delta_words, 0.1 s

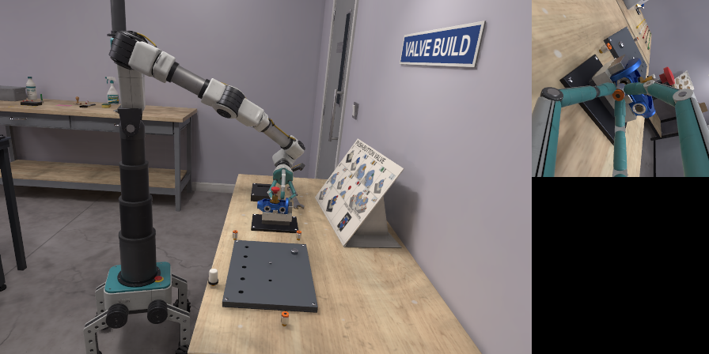R 88 479 1229, -4 27 -96, -87 -48 -10, 13, tips 0 -14 200, 10 6 199, -11 6 200. Base. Camera 1431, 2 31 95, 100 -6 0

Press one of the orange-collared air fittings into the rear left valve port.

R up 1 near 7 tipaway 0 close 13t500507498i494496498m508495497
